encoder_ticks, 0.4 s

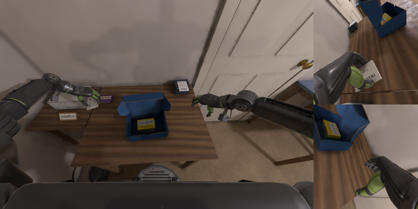R joints 64 75 -81 119 69 -37 2, 440 -251 920, 14 -2 -99, 70 71 9, 83, tips 15 -2 124, 21 96 125, 4 96 125, -13 96 121, -28 97 106. L joints 69 56 -80 49 124 -72 -89, 525 423 876, 0 0 -100, -33 94 0, 57, tips 15 -12 125, 21 -83 125, 4 -84 125, -12 -83 121, -27 -79 109. Torso joints 449. Base. Head 0 52. Camera 97 2 1411, 61 0 -79, 0 -100 0
2778,2903,1123,3400,2833,1627,2066,83,15,-2,124,21,96,125,4,96,125,-13,96,121,-28,97,106,2833,2682,1141,2609,3456,1228,1041,57,15,-12,125,21,-83,125,4,-84,125,-12,-83,121,-27,-79,109,449,0,0,2048,2047,2641

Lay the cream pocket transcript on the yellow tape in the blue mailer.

2779,2898,1123,3396,2833,1624,2066,83,15,-2,124,21,96,125,4,96,125,-13,96,121,-28,97,106,2833,2675,1141,2596,3457,1225,1036,42,16,-29,123,21,-73,125,4,-79,124,-12,-82,121,-27,-79,109,449,-44,-47,2166,2047,2641
